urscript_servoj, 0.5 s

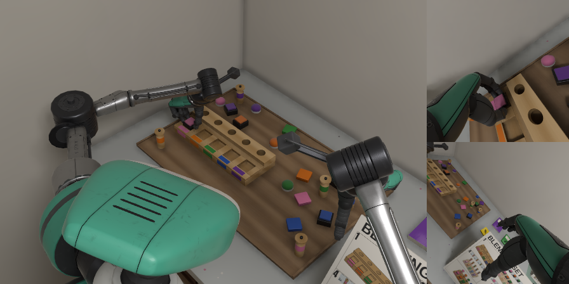R joints 144 49 -73 108 -74 96 -138, 418 -112 360, 0 -1 -100, 91 42 0, 96, tips 15 -12 123, 21 106 124, 4 106 125, -13 107 122, -28 104 102. L joints 123 77 -108 95 60 -105 112, 501 532 50, 1 1 -100, 14 -99 -1, 30, tips 15 -26 124, 23 -70 125, 6 -71 125, -10 -43 56, -22 -41 51. Torso joints 142. Base. Camera -60 -443 1009, 40 61 -68, 83 -56 -2
servoj([2.5179, 0.8605, -1.2745, 1.8870, -1.2842, 1.6736, -2.4089]) # right
rq_move(0) # right
set_thumb([0.015, -0.012, 0.123]) # right
set_index([0.021, 0.106, 0.124]) # right
set_middle([0.004, 0.106, 0.125]) # right
set_ring([-0.013, 0.107, 0.122]) # right
set_little([-0.028, 0.104, 0.102]) # right
servoj([2.1439, 1.3361, -1.8773, 1.6609, 1.0402, -1.8244, 1.9539]) # left
rq_move(176) # left
set_thumb([0.015, -0.026, 0.124]) # left
set_index([0.023, -0.070, 0.125]) # left
set_middle([0.006, -0.071, 0.125]) # left
set_ring([-0.010, -0.043, 0.056]) # left
set_little([-0.022, -0.041, 0.051]) # left
set_torso([0.142])
set_base([0.000, 0.000, 0.0000])

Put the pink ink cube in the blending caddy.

servoj([2.1589, 1.3313, -1.8629, 1.6600, 1.0327, -1.8448, 1.9177]) # left
rq_move(153) # left
set_thumb([0.015, -0.020, 0.124]) # left
set_index([0.024, -0.076, 0.126]) # left
set_middle([0.007, -0.076, 0.125]) # left
set_little([-0.021, -0.041, 0.052]) # left
set_base([0.000, 0.000, 0.0001])
